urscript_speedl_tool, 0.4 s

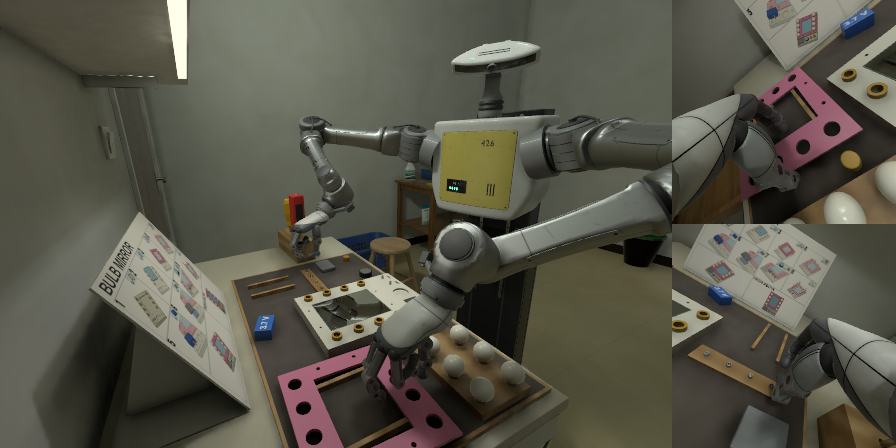R -109 363 848, -11 97 -22, -89 -19 -42, 2, tips 18 38 122, 19 64 124, 7 47 80, -11 44 71. L 87 390 398, 3 100 1, 92 -3 38, 65, tips 12 -11 134, 25 -92 135, 7 -92 136, -11 -43 71. Base. Camera 426, -1 29 96, 100 5 0

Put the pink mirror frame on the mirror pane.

speedl(in_tool([0.000, 0.000, 0.000, 0.00, 0.00, 0.00]), a=5) # right
rq_move(252) # right
set_thumb([0.000, 0.000, 0.000]) # right
set_index([0.000, 0.000, 0.000]) # right
set_middle([0.000, 0.000, 0.000]) # right
set_ring([0.000, 0.000, 0.000]) # right
speedl(in_tool([-0.001, 0.000, 0.017, 0.00, 0.00, 0.00]), a=5) # left
rq_move(95) # left
set_thumb([0.001, -0.002, 0.001]) # left
set_index([0.000, 0.003, 0.000]) # left
set_middle([0.000, 0.000, 0.000]) # left
set_ring([0.000, 0.000, 0.000]) # left
set_base([0.000, 0.000, 0.000])
